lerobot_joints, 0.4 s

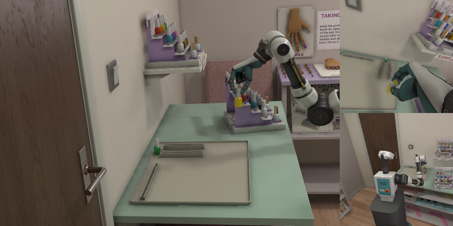R joints 53 26 109 23 -109 40, 582 -340 244, 22 27 -94, 88 -47 7, 11, tips 15 34 124, 24 61 125, 6 59 125, -11 43 55, -22 42 50. Torso joints 248. Base. Camera 832 1219 691, 1 -95 -31, -100 2 -8
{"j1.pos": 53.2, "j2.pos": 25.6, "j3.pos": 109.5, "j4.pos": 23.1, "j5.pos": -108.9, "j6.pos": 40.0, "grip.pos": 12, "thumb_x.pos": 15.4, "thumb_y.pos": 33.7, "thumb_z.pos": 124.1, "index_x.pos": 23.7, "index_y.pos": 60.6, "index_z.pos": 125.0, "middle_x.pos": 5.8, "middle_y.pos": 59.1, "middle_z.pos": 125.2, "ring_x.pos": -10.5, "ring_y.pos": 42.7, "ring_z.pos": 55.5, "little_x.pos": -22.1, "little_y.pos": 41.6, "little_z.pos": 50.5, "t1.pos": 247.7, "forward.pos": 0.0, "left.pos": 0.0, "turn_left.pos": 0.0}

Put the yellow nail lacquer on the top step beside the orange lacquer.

{"j1.pos": 54.8, "j2.pos": 40.3, "j3.pos": 107.6, "j4.pos": 28.6, "j5.pos": -109.5, "j6.pos": 50.0, "grip.pos": 0, "thumb_x.pos": 16.2, "thumb_y.pos": 41.8, "thumb_z.pos": 122.0, "index_x.pos": 23.0, "index_y.pos": 57.2, "index_z.pos": 123.9, "middle_x.pos": 5.8, "middle_y.pos": 55.0, "middle_z.pos": 123.4, "ring_x.pos": -10.8, "ring_y.pos": 42.9, "ring_z.pos": 55.3, "little_x.pos": -21.4, "little_y.pos": 41.1, "little_z.pos": 50.9, "t1.pos": 247.7, "forward.pos": 0.2, "left.pos": 0.0, "turn_left.pos": 0.0}
